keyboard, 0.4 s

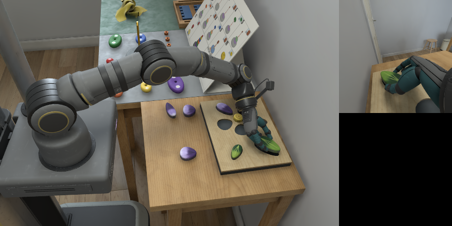R 285 733 562, 65 67 -36, -48 0 -88, 21, tips 13 15 104, 13 61 106, 6 38 53. Base. Camera 778, 0 73 68, 100 0 0

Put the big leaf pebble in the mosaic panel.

> f8 x14 thumb -1 -9 2 index -1 9 3
